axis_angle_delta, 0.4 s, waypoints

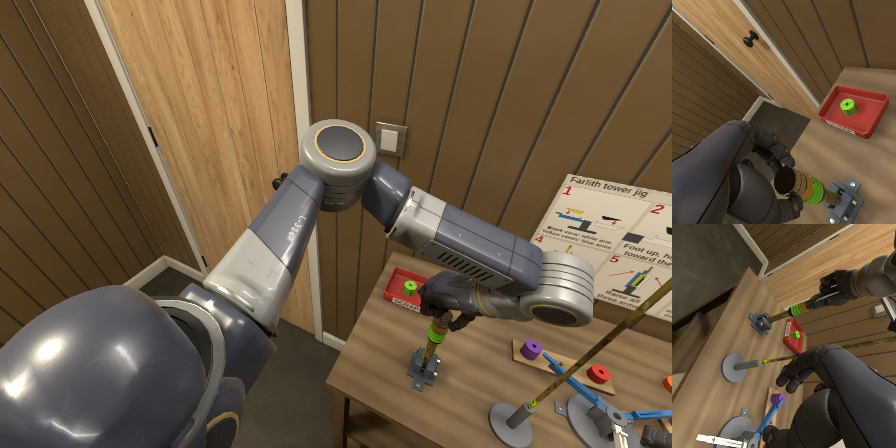R 419 -238 244, 39 -3 -92, 9 100 0, 44, tips 15 17 124, 23 76 125, 6 76 125, -10 40 66, -22 39 60. L 476 80 217, 0 0 -100, -29 -96 0, 29, tips 14 -24 125, 24 -68 126, 6 -68 125, -10 -40 66, -21 -39 59. Base. Camera 102 50 693, 62 47 -63, 60 -80 0

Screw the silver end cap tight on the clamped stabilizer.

right position: 0.0 0.1 0.0; gripper: 4.5; thumb: 0.0 0.0 0.0; index: 0.0 0.0 0.0; ring: 0.0 0.0 0.0; little: 0.0 0.0 0.0
left position: 0.0 0.1 0.0; gripper: 2.4; thumb: 0.0 -0.2 0.0; index: -0.1 0.6 0.0; middle: 0.0 0.4 0.0; ring: 0.0 0.0 -0.1; little: 0.0 0.0 0.0
base: 0.0 0.0 0.0
